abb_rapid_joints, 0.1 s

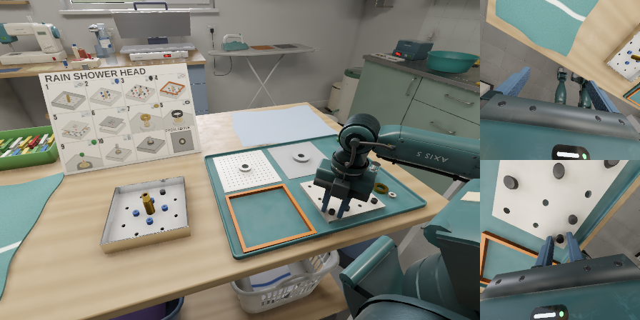R joints 106 105 -111 126 -97 88 -94, 280 -443 29, 0 -1 -100, -90 -43 0, 25. L joints 119 44 -98 87 -70 103 -136, 481 244 253, 0 0 -100, 0 -100 0, 110. Torso joints 380. Base. Head -35 36. Camera 101 -50 443, 67 -46 -59, -57 -82 0
T_ROB_R: MoveAbsJ [106.1,104.8,-111.1,125.6,-97.1,87.9,-93.5], vmax, fine, tool0;
T_ROB_R: g_MoveTo 25.5;
T_ROB_L: MoveAbsJ [119.1,44.3,-98.3,87.1,-69.7,103.1,-136.3], vmax, fine, tool0;
T_ROB_L: g_MoveTo 110.0;
Set_torso [379.5];
Set_base [0.0,0.0,0.0];
Set_head [-34.5,35.9];

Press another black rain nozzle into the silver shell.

T_ROB_R: MoveAbsJ [106.0,105.0,-111.1,125.7,-97.2,87.8,-93.6], vmax, fine, tool0;
Set_base [0.1,0.0,0.0];
